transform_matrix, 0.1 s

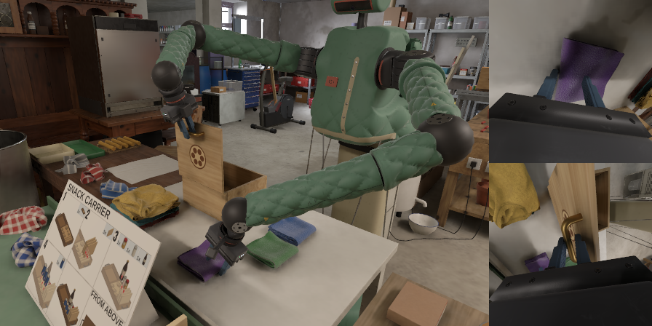R 784 -144 325, -38 -6 -93, -92 -12 38, 18. L 888 159 25, 6 -40 -91, 14 -90 41, 47. Camera 1326 797 616, -60 -72 -35, -77 64 2
right matrix: 0.136 -0.917 -0.375 0.784 -0.991 -0.123 -0.058 -0.144 0.007 0.380 -0.925 0.325; gripper: 0.018
left matrix: 0.989 0.138 0.057 0.888 0.149 -0.902 -0.405 0.159 -0.004 0.409 -0.913 0.025; gripper: 0.047

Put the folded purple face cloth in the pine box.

right matrix: 0.136 -0.916 -0.377 0.785 -0.991 -0.123 -0.057 -0.144 0.006 0.381 -0.925 0.325
left matrix: 0.990 0.127 0.060 0.888 0.141 -0.883 -0.447 0.155 -0.004 0.451 -0.892 0.019; gripper: 0.044
